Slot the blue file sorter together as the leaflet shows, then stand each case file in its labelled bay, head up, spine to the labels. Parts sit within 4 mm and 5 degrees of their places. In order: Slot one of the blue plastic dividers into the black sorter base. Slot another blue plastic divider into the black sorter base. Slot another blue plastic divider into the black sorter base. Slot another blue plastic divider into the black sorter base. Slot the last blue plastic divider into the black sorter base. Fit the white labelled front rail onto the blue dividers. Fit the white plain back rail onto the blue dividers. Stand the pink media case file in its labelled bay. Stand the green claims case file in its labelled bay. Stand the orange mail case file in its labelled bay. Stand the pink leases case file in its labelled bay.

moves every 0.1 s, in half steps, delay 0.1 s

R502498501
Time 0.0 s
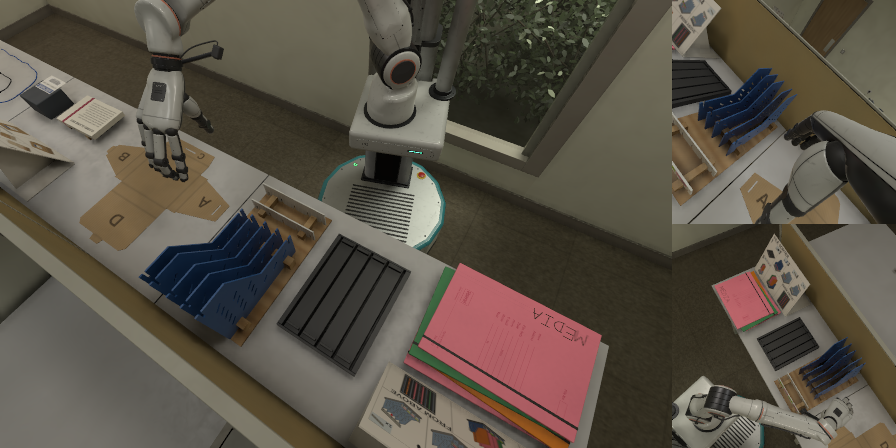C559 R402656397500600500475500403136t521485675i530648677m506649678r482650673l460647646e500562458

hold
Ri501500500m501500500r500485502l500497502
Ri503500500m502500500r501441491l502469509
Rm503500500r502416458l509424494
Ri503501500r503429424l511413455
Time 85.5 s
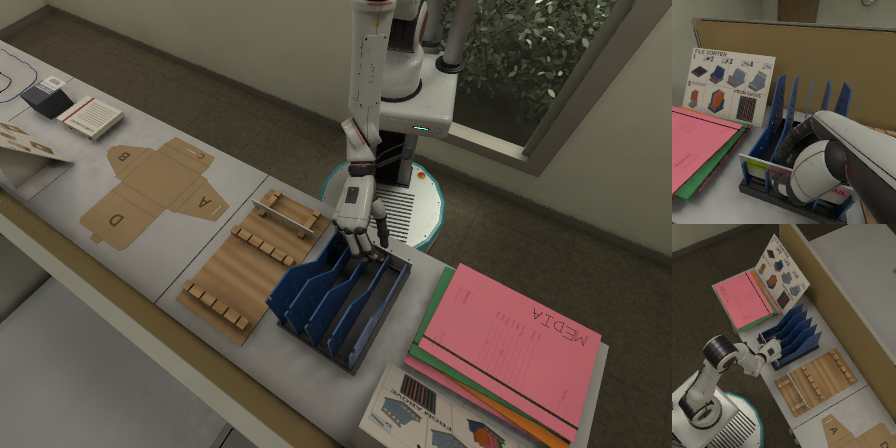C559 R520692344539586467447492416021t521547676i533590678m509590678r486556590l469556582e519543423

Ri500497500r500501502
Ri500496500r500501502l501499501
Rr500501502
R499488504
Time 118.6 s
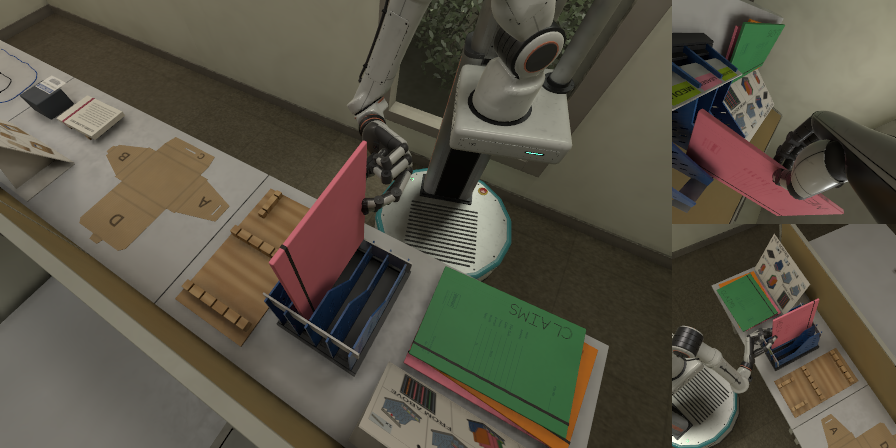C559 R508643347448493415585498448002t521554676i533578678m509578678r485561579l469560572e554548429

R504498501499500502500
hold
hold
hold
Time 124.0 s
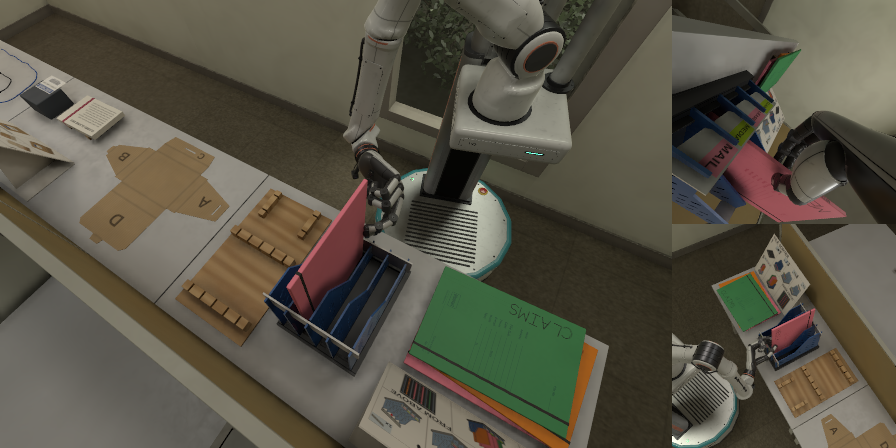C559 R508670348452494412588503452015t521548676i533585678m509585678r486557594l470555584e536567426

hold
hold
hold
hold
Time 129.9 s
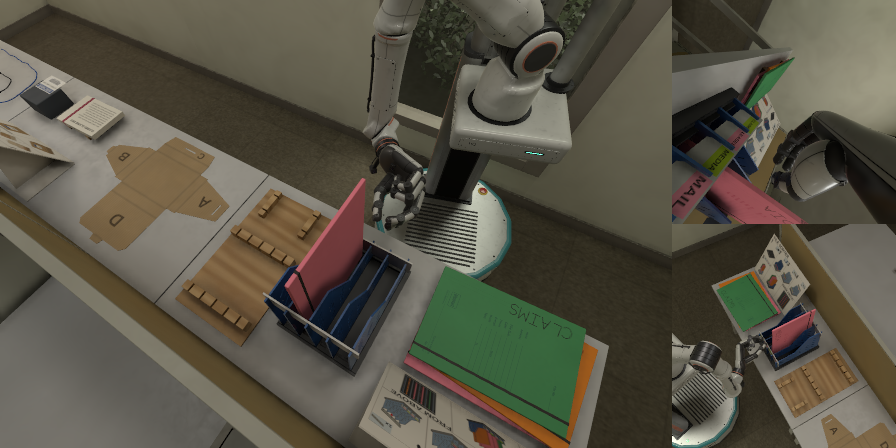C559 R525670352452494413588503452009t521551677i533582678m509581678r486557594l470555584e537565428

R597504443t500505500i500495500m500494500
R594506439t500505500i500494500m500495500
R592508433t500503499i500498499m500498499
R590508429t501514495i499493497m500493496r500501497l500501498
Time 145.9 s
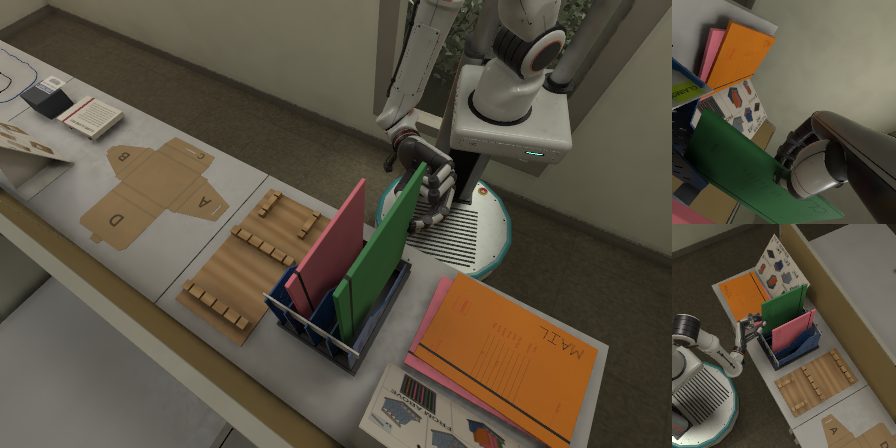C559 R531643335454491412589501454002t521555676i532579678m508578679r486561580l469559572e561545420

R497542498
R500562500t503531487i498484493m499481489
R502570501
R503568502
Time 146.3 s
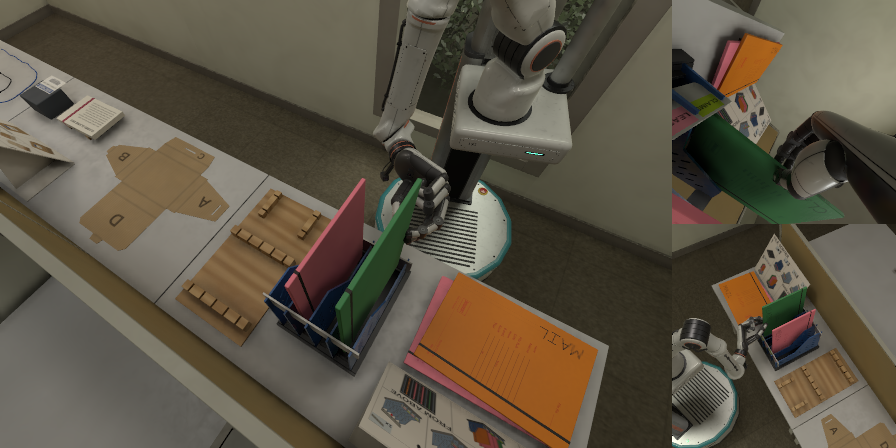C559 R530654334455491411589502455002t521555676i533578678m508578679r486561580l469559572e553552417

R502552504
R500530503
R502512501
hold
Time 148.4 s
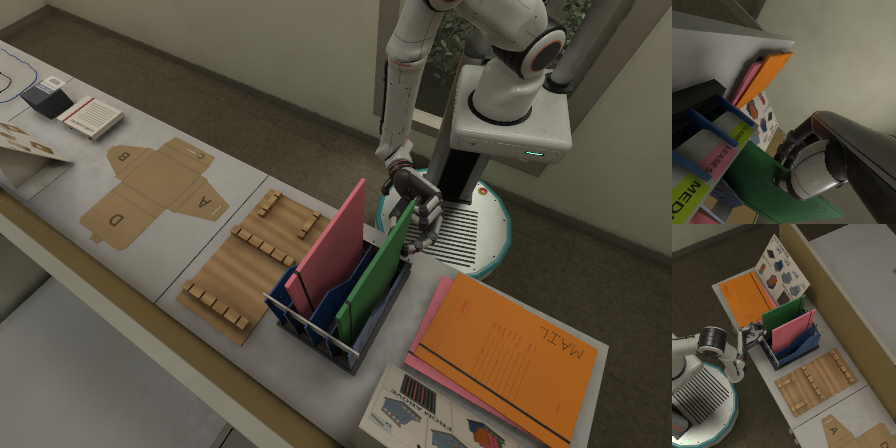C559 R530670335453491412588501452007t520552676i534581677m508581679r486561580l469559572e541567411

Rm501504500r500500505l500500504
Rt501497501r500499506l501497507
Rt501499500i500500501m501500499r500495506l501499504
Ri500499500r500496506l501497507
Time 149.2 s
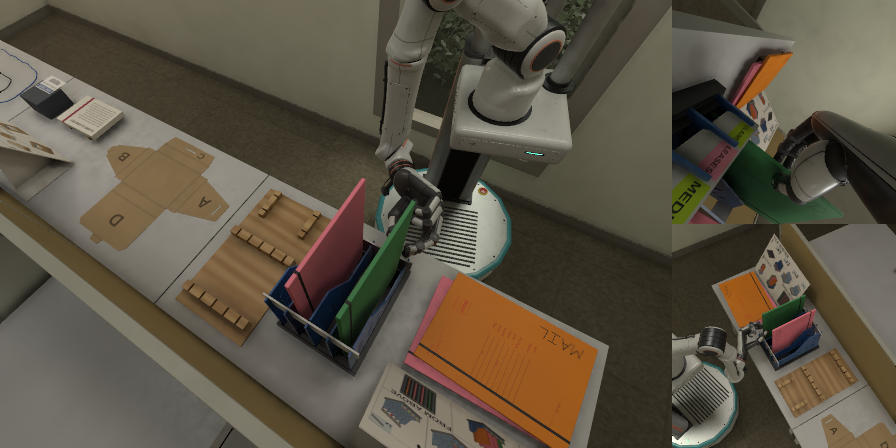C559 R530670335453491412588501452014t521549676i534584678m509584678r486557592l470555584e541567411

hold
hold
hold
hold
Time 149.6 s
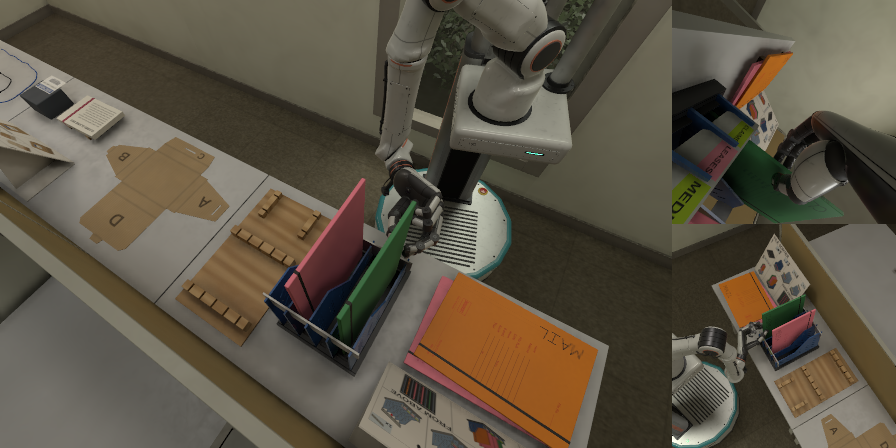C559 R530670335453491412588501452014t521549676i534584678m509584678r486557593l470556584e541567411

hold
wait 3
Rt500497500i500503500m500503500
hold
hold
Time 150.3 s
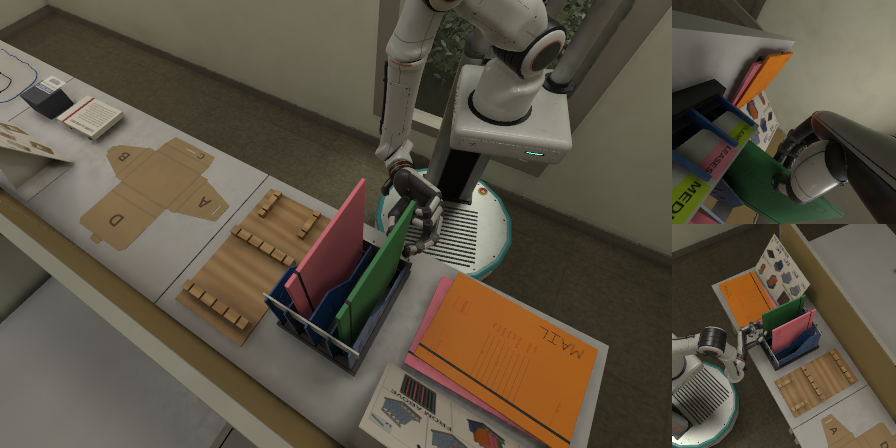C559 R530670335453491412588501452015t521548676i534585678m509585678r486557593l470556584e541567411

hold
hold
hold
R506500509
R513500519
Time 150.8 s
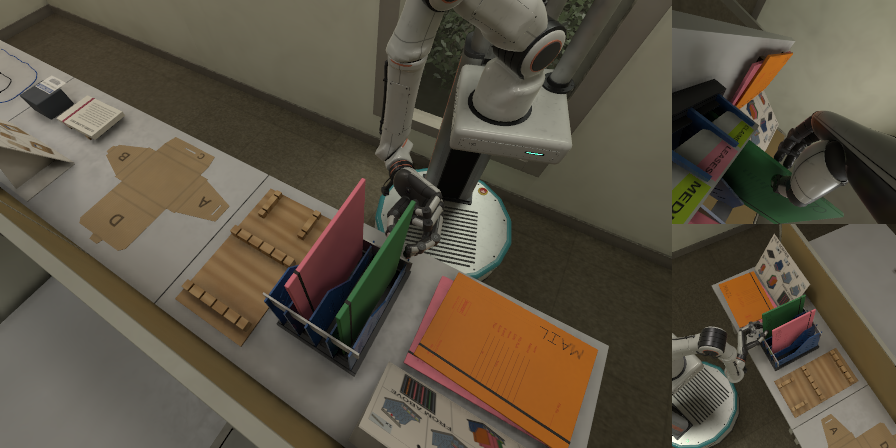C559 R530670335453491412588501452020t521546676i534587678m509587678r486557593l470556584e541567411

R524498532
R533498536t500503500i500498500m500498500
R558500519t500505500i500495500m500495500
R579502492
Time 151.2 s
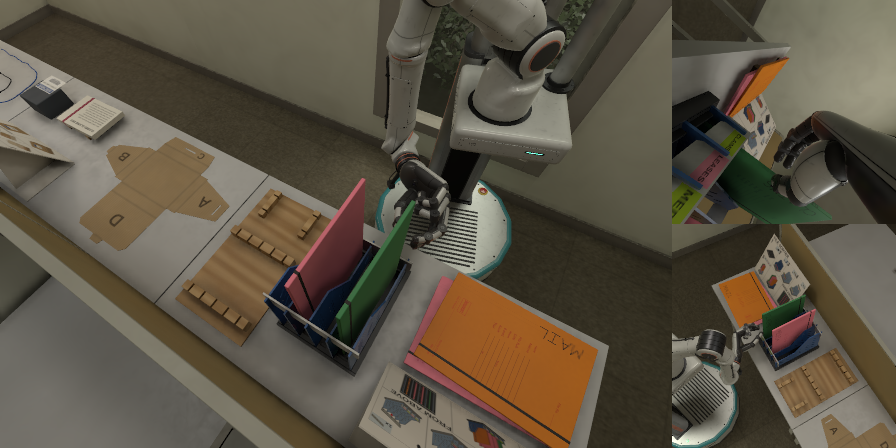C559 R536670341453491412588501452018t521547676i534586678m509586678r486557593l470556584e540567415

R590506463t500504500i500495500m500495500
R589508448t500504500i500495500m500495500
R588510438i500495500m500495500
R582510433498498499500t500504500i500495500m500495500
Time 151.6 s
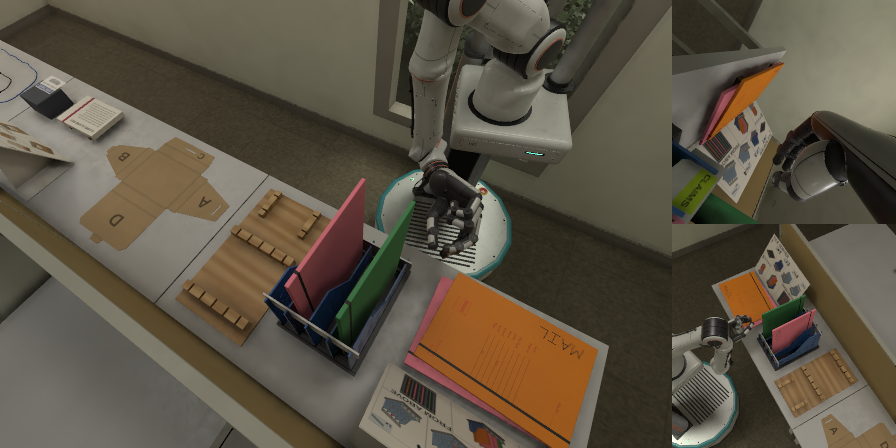C559 R555671333452491413588501452006t521552676i534580678m509580678r486557593l470556584e545568401

R575512426501498496500t500504500i500495500m500495500
R568514418505500493500t500504500i500496500m500496500
R559514414511502488500t500504500
R552516409517504480500t500502499i499498499m500498499
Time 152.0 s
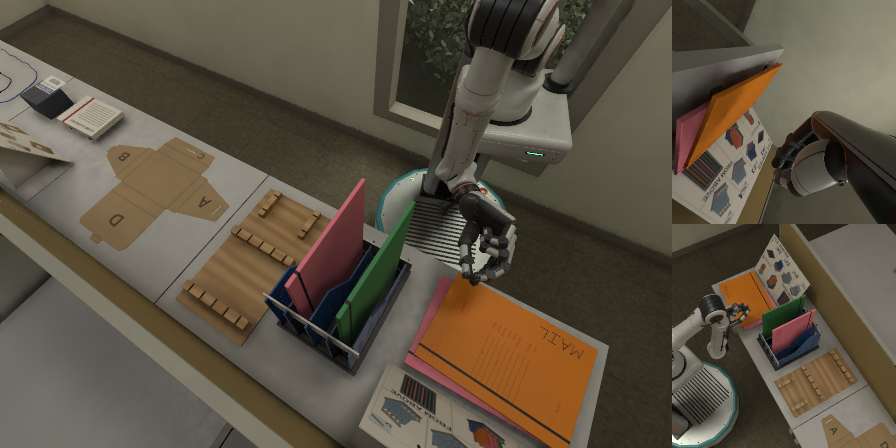C559 R570675316451496413587499451000t521557676i534574678m509574678r486557593l470556584e563570380

R542516407519506477500t501513496i498493498m499493497r500501498l500500498
R531518404520506475500t503524490i497488495m499488494r500500496l500500496
R519522401521506473500t503527488i497486494m498487493r500500496l501501496
R510526399521506473500t502519493i498491496m499491496r500500496l502501496
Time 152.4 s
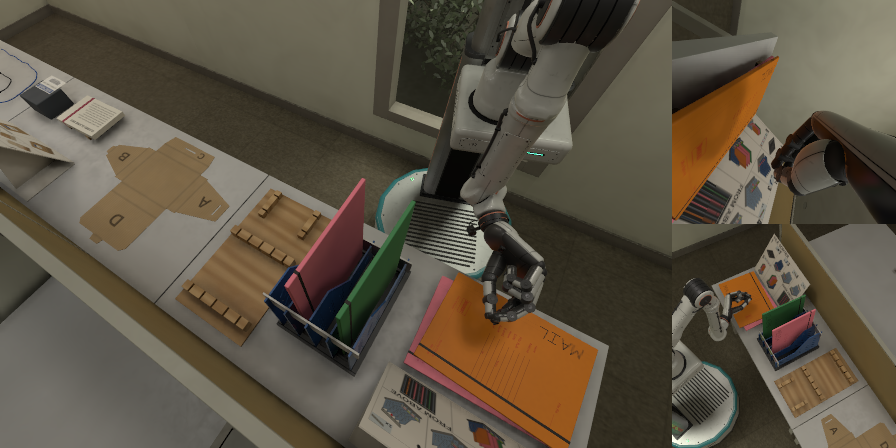C559 R578680295447516416584492446000t521560675i533571678m509572677r486557591l470556582e583565373

R499528401522506472500t501510496i499495498m499496498r500500496l501501496
R489532404522506472500t500502499i499499500m501500500r499500496
R478536406524506470500t500499500i500501500m500501500r499501496l500500497
R471540413524506470500r499501496l500501497
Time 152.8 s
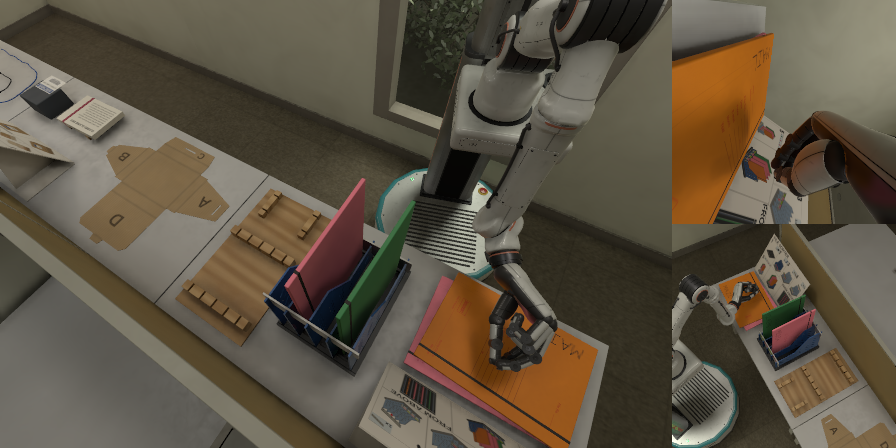C559 R578689274448539424578486439000t521559675i534572678m509572677r486557586l470557577e590565372

R463536427519506474500r500502498l500501498
R465532446516504477500r500502500l500500501
R473520466512502484500r500501502
R481510482507502490500
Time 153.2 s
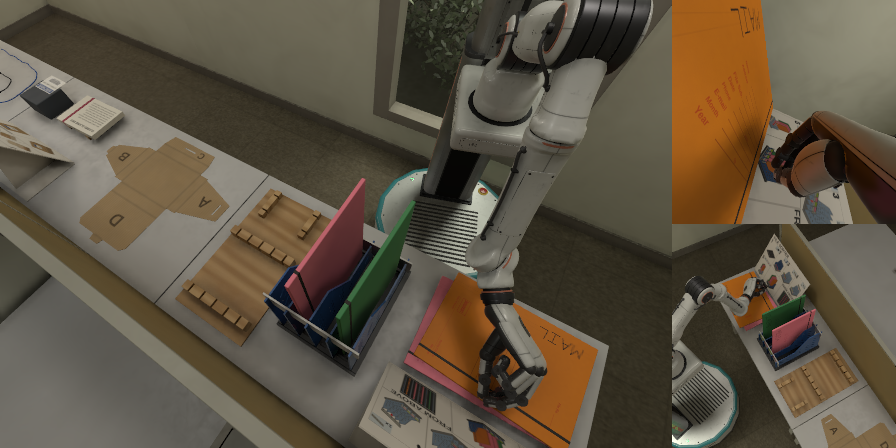C559 R571699260453557433572482434000t521559676i534573678m508573677r486559584l469557576e587571368

R490504493i499499500l501500501
Rm500499500r500500501l501500501
Rt500501500i499498500
hold
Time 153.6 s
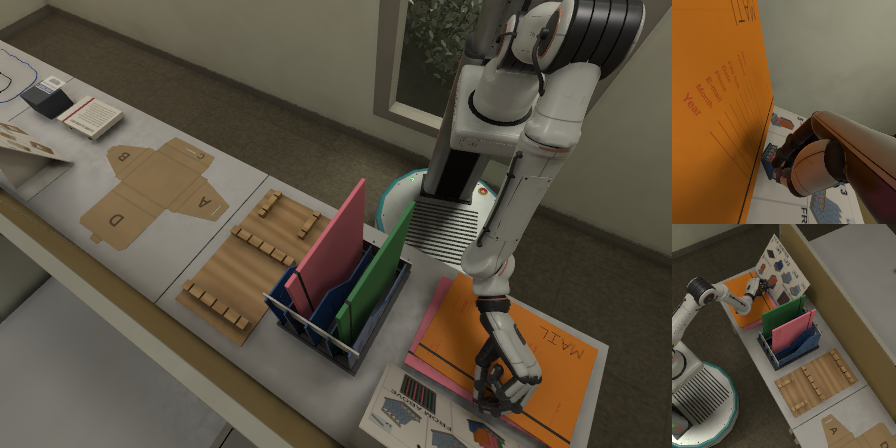C559 R570700258454560434571481433000t521559676i533573678m508573677r486559585l470557577e586572367

Rt500502500
hold
R498502499
R501510496501500498500
R500520493
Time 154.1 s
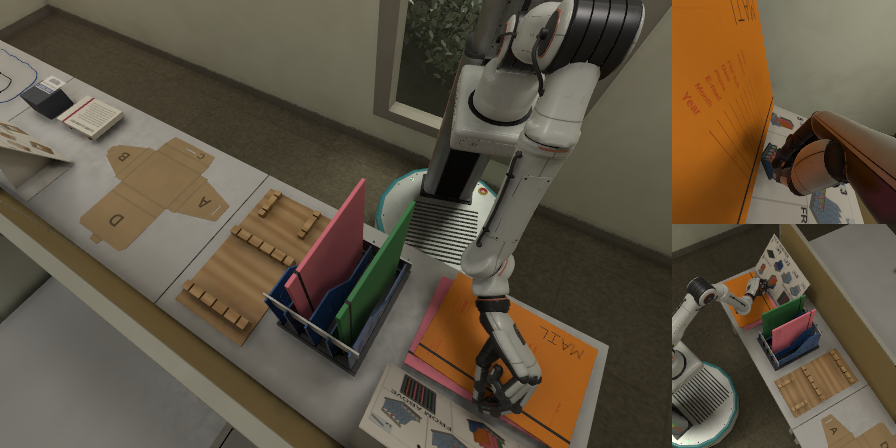C559 R570700258454560434571481433000t521559676i533573678m508573678r486559586l470557578e586573367

R501526496
R505526503
R511514515
R518506527
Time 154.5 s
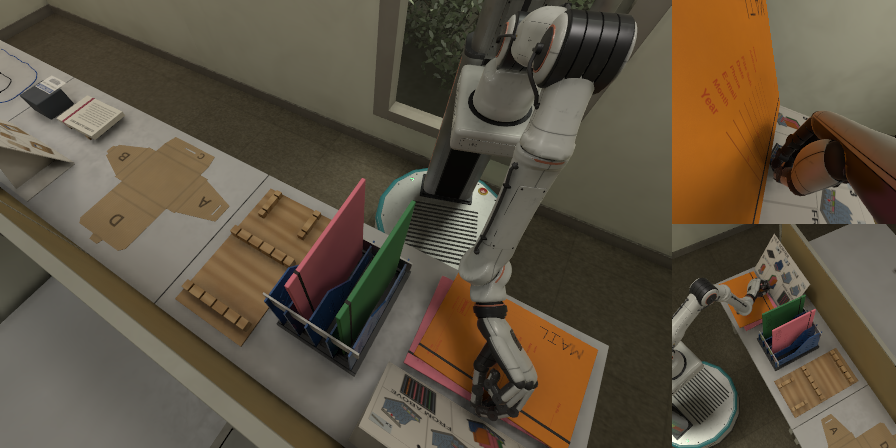C559 R570706257455561435571481432000t521559676i533573678m508573678r486559586l470557578e585577365

R522500535
R524500539
R525500540
R523500533500498500500
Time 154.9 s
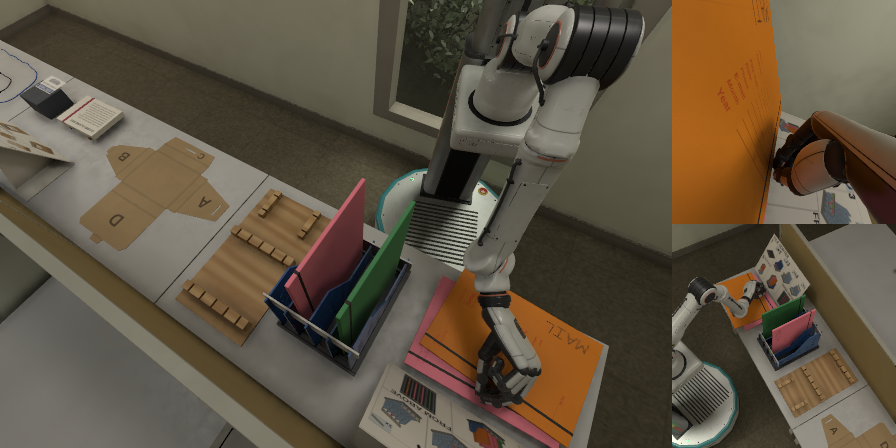C559 R574706264455561435571481433000t521559676i533573678m508573678r486559586l470557578e587575366

R519500526
R510494514
R501484506
R500470503504498501500t500501500i500500499m501500500r500500501l501500501
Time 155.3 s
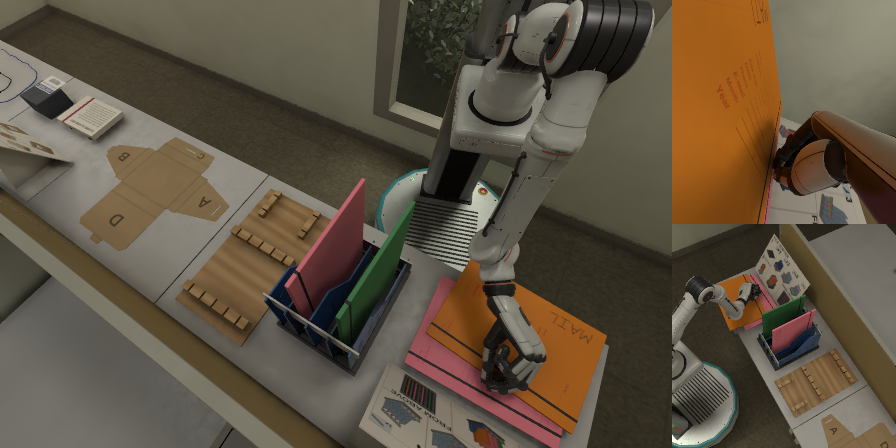C559 R578706269455561434572481433000t521559676i533573678m508573678r486559586l470557578e589573366

R507458510510494500500t500495500i500506500m501506500r500500503l500499502
R522456528520490499500t500489500i501512501m501513500r499501505l501498504
R534458546528488502500t500487500i500512500m500514500l501498504
R544464556531484508500i500510500r500500503l501499504
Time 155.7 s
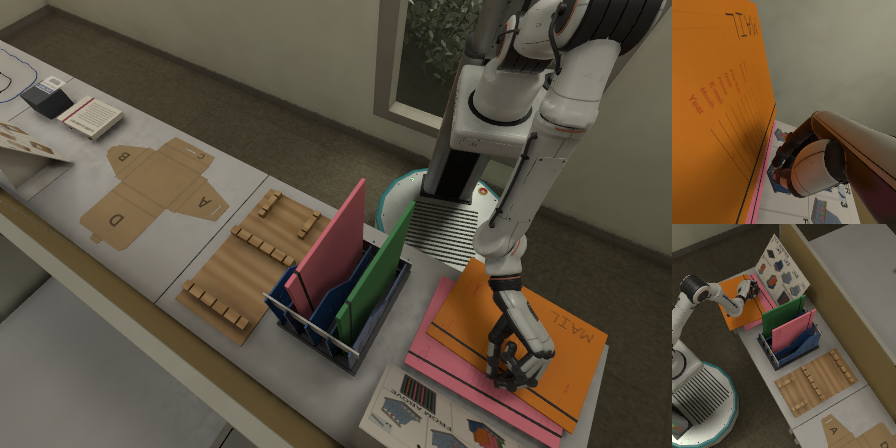C559 R581699271458565437575486435002t521554676i534578678m509578677r486559589l470556580e590564372

R548470561532482510500r500499502
R548474561531484512500l500500502
R546478562528484515500r500499501
R548482561528482520500r500499501
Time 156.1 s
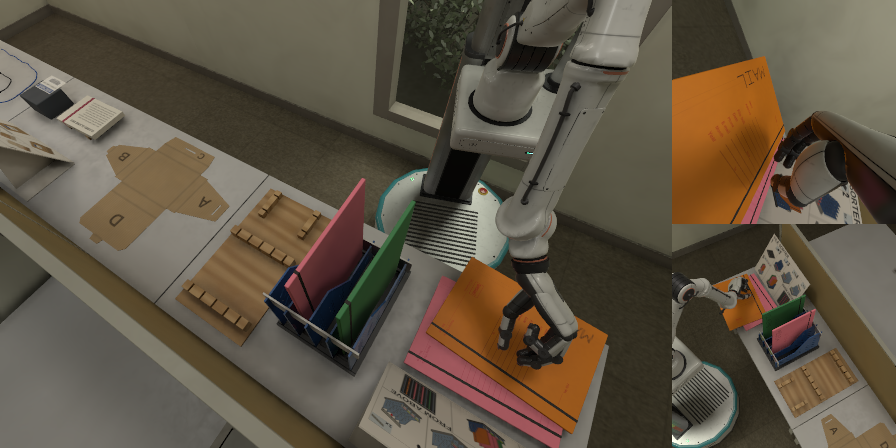C559 R591693284459575448582506444021t521546676i534588678m509588678r486558592l470555584e596550385

R548486561527482521500r500499501
R546488560523484523500r500499501
R544492558521484525500
R544496556520482527500
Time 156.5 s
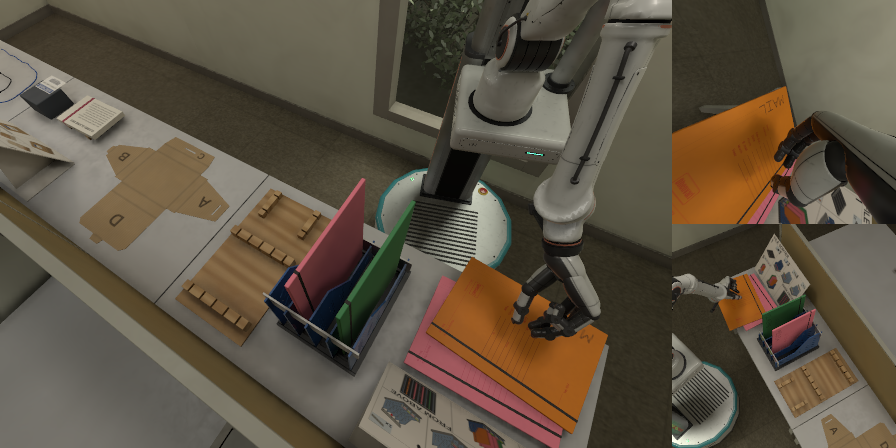C559 R600690298453576455586529458021t521545676i534588678m509588678r486557593l470555585e604543394

R542500552516482529500
R541506553515482528500
R539508552514482529500
R535510547511482530500
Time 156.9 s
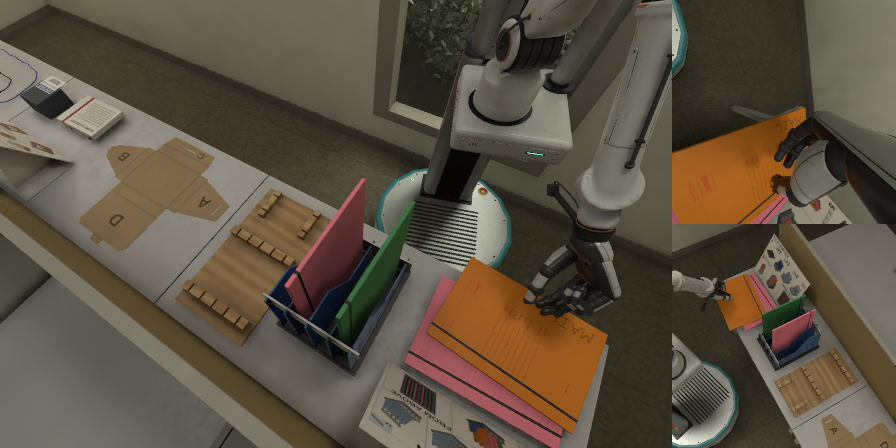C559 R608689309443571457582551475021t521545676i534588678m509588678r486557594l470555585e611540400

R532514545508482530500
R529514542508482530500
R527514538508480530500
R525516537505480531500
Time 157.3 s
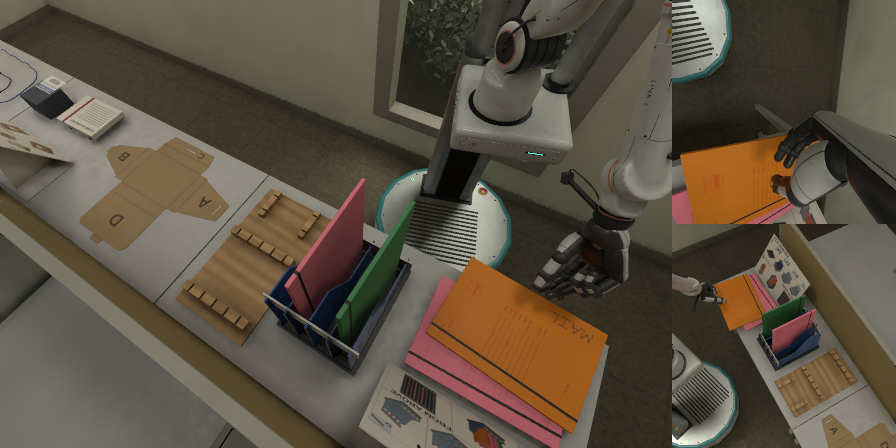C559 R615691318435559453571570490021t521545676i534588678m509588678r486557594l470555585e619540400

R522518535504480530500
R518520533504482530500
R516520529501480530500
R514524525498480530500
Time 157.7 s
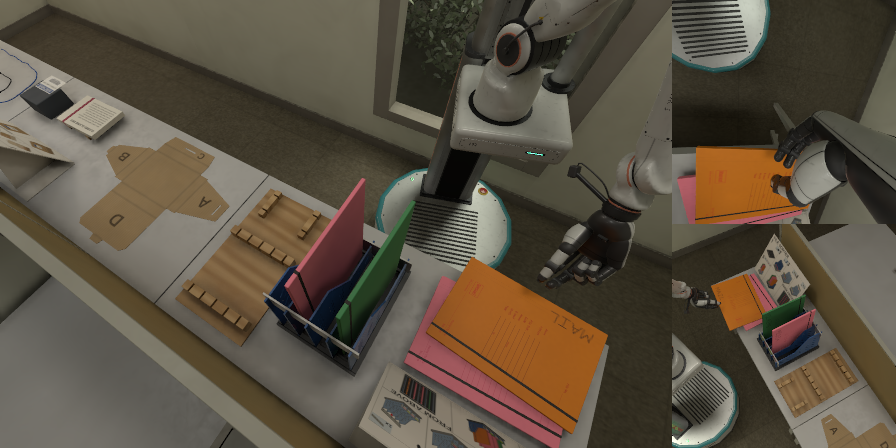C559 R620694325430545444553585502021t521545676i534588678m509588678r486557594l470555585e628543398

R511526523498480530500
R511528520498480530500
R507530517496478529500
R502536514495478528500
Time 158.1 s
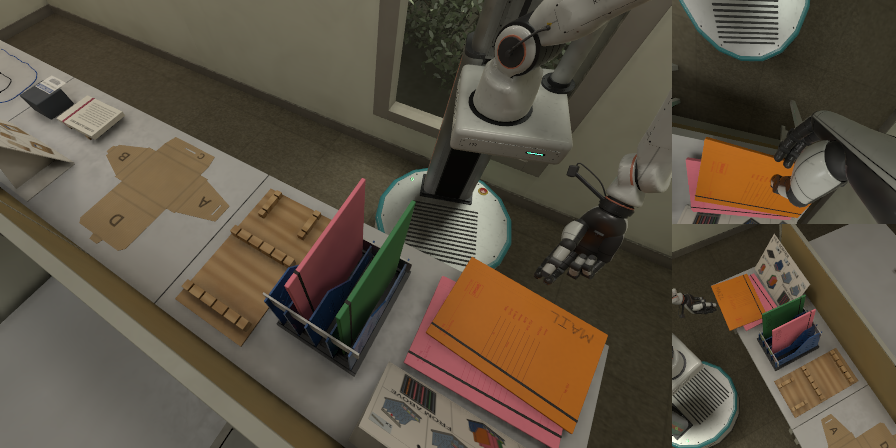C559 R622699329431528433531595507021t521545676i534588678m509588678r486557594l470555585e640551393

R499542509492480529500
R497542505490480527500
R494542501491482523500
R493536500493486517500
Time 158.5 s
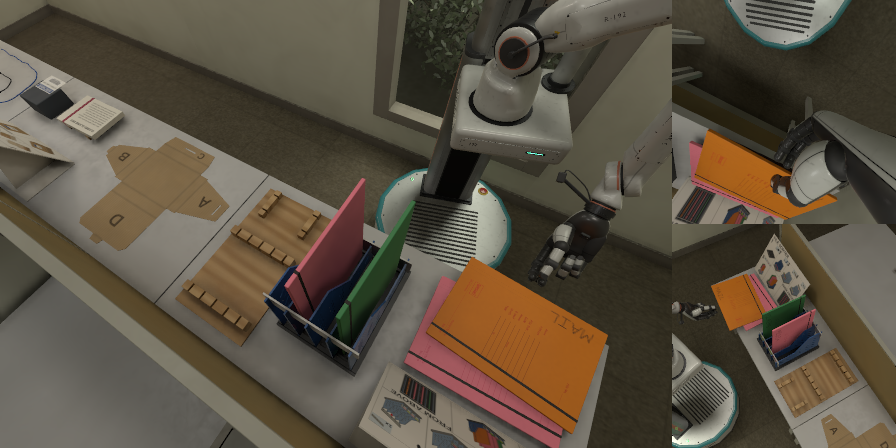C559 R623706330438509422509599504021t521545676i534588678m509588678r486557594l470555585e653565387

R494524498495492511500
R496514499497496505500
hold
R497500500
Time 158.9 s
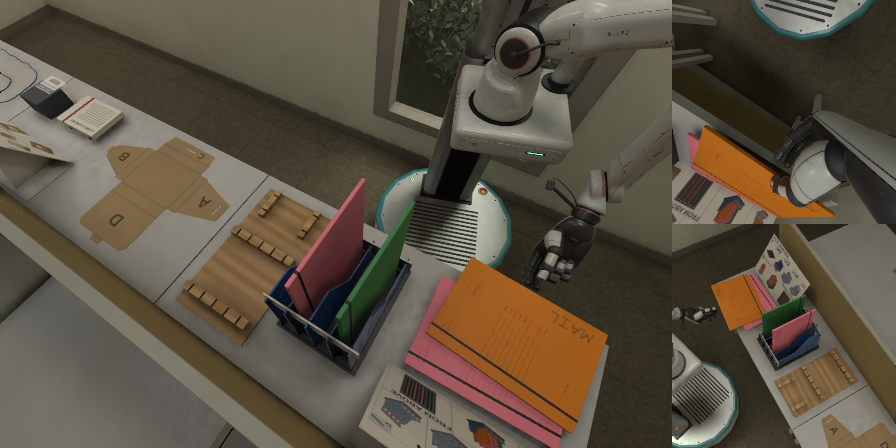C559 R622712329443500418499600500021t521545676i534588678m509588678r486557594l470555585e659575383

hold
hold
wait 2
R496498502
R494498501
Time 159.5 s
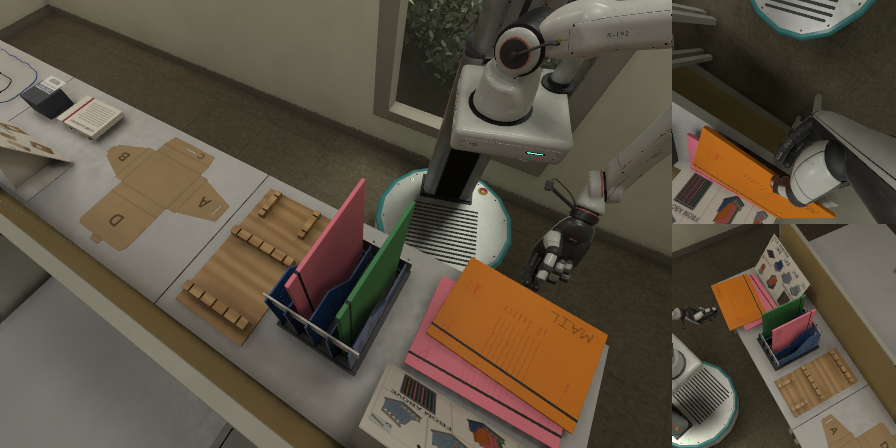C559 R622712329443500418500600500021t521545676i534588678m509588678r486557594l470555585e659575382

hold
hold
hold
R501500491500502500500
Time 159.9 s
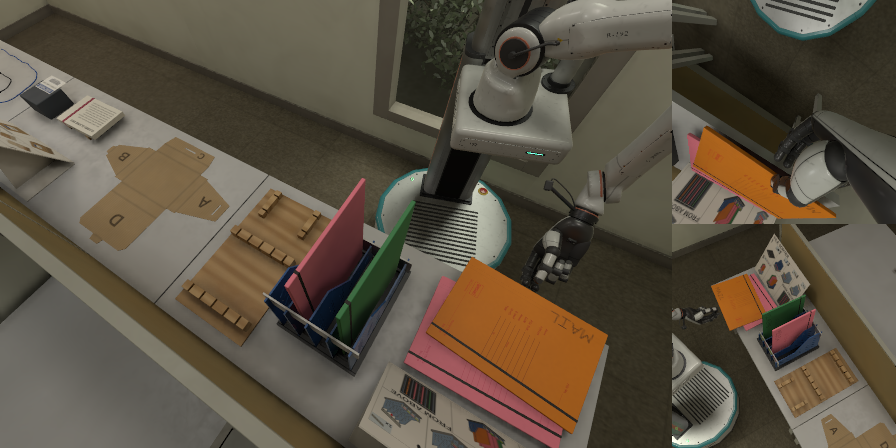C559 R622712329443500418500600500021t521545676i534588678m509588678r486557594l470555585e658575382

R501500481500504500500
R493500468500506500500
R487500464t500502500i500497500m500498500
R483500468t500504500i500495500m500495500
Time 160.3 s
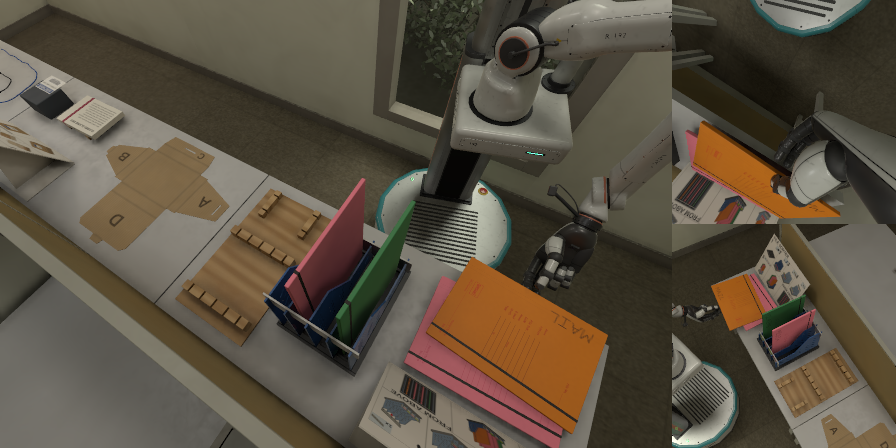C559 R621712323440500420499600500021t521545676i534588678m509588678r486557594l470555585e657576381

R487498481i500495500
R491498491t500504500i500494500m500495500
Rt500503500i500494500m500495500
Rt500503500i500494500m500495500
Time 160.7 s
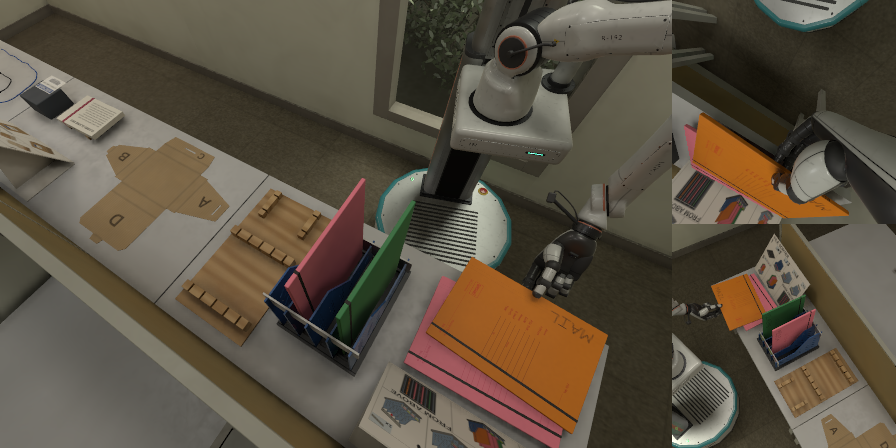C559 R619712319440500420500600500010t521550676i534581678m509582678r486557594l470555585e653576378

Rt500503500i500499499m500495500
Rt500501500m500495500
Rt501511497i499493498m499495498r500500498l500501499
Rt502523491i497486496m499490494r500500496l501501497
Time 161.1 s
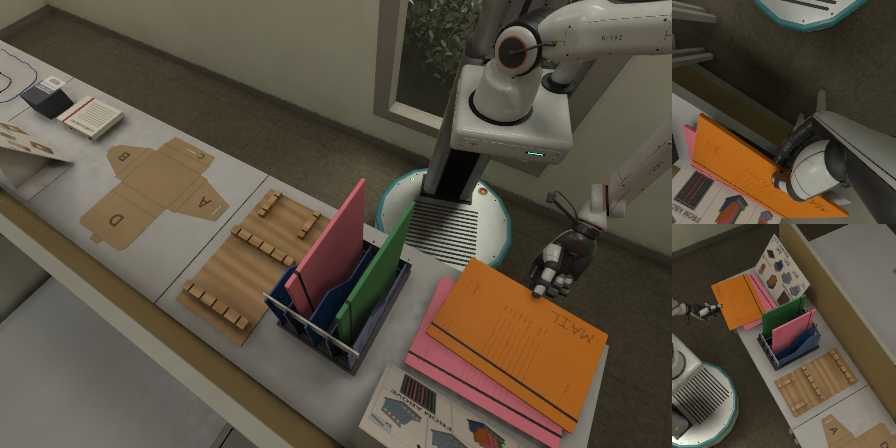C559 R619712319441500420500600500006t521551677i534579678m509578679r486557594l470555585e653576378

Rt504534486i496482494m499485491r500500496l501501496
R499496502t504532486r500500496l501501496
R498486499t504533487i496483493m498485492r500500496l501501496
R495472497r500501496
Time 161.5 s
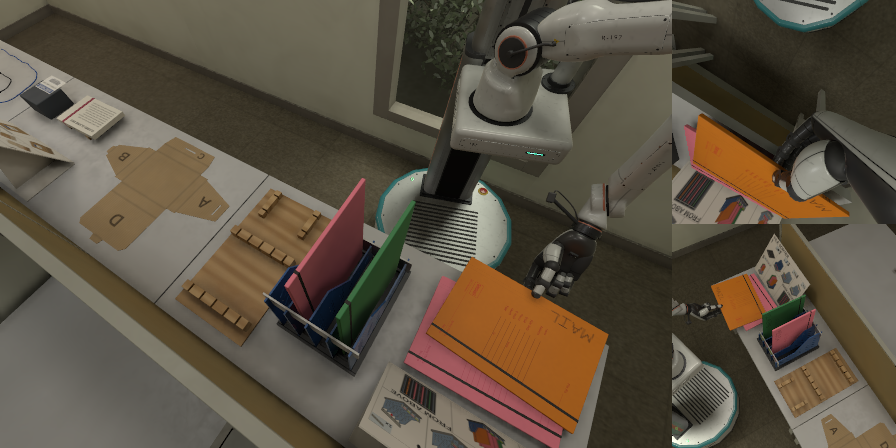C559 R619712319440500420500600501002t522553676i533577678m510577678r486557589l470556580e653576378

R490450493r500501496l500501497
R488428489498502499500i497482493r500501496l500501497
R487412484496504492500
R483404478494506488500t505534486i497483493r500501496l500501497
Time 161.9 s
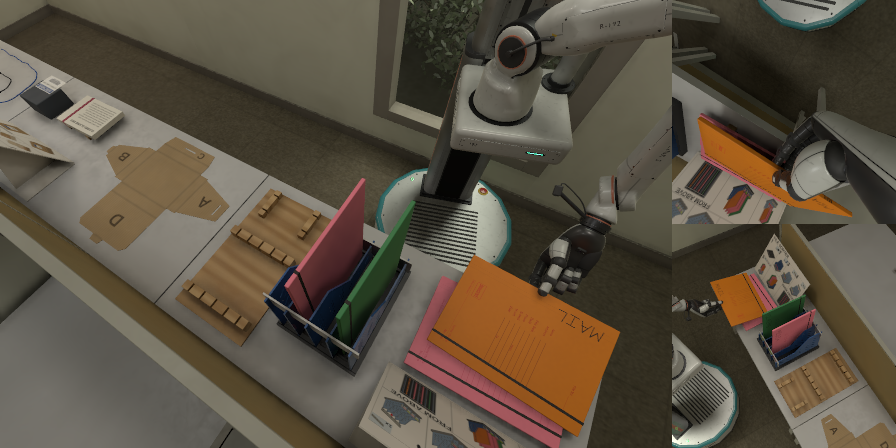C559 R617700317440501420501600501002t521552677i533576678m507577677r486558584l470558576e648566381

R481400474490508483500
R481396472488512479500
R479392471486512475500t505535485m500486493r499502498l500501498
R478390469484510471500
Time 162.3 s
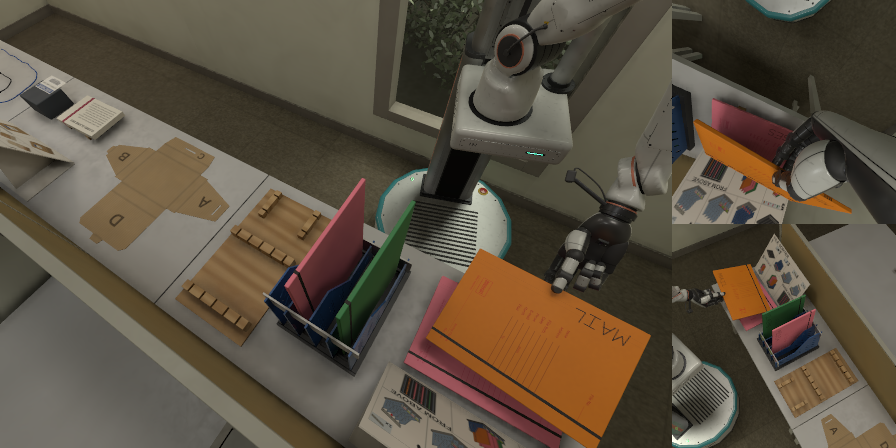C559 R613678312436506424516598494002t521552677i534575678m507577677r486559581l469559573e634548394

R475390470481510472500
R472390473481510472500
R472390473479508471500
R470390476479506471500
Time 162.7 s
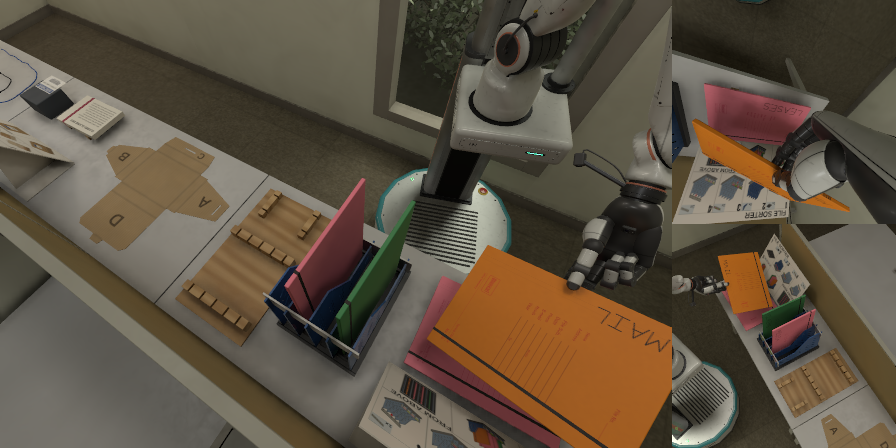C559 R608655305433513427538590481002t521552677i534575678m508577677r486560579l469560572e619535412

R469392478478506472500
R466390479478504472500
R465390480480502473500
R463392483479502475500
